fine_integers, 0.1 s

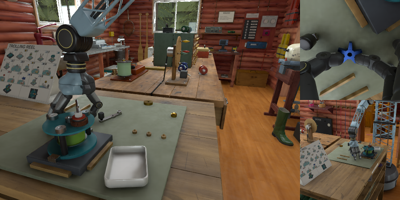R 930 -129 923, 5 6 -100, 67 74 8, 20, tips 0 -24 158, 30 95 176, 0 19 161, -30 95 176. Camera 551 377 1223, 21 -91 -35, -97 -23 1
93023,-12922,92291,11216,29032,1092,2039,0,-2431,15828,3035,9512,17617,0,1937,16111,-3034,9536,17621

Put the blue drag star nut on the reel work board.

93012,-12917,92178,11266,29049,982,2159,0,-2531,15829,3034,9516,17623,0,2035,16111,-3034,9520,17574
